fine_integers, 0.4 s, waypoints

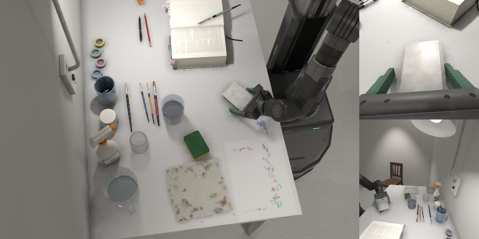R 93 -287 24, -56 -48 -67, -68 73 4, 100. Camera 758 -598 1470, -39 4 -92, 13 99 -1
9267,-28680,2386,8727,-21558,3310,10024

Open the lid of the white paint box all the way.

9809,-29091,3026,8452,-21105,4324,10000
